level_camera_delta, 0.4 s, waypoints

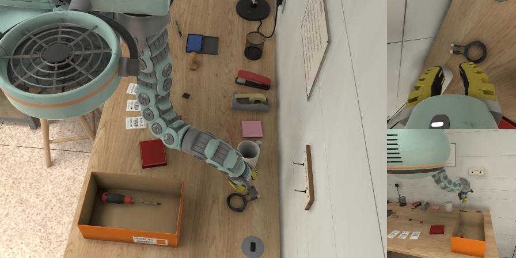R 190 1229 666, 37 91 17, -71 40 -58, 32. Camera 1363, 1 82 58, 100 -1 0

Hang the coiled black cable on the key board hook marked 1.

R482536508459441506498
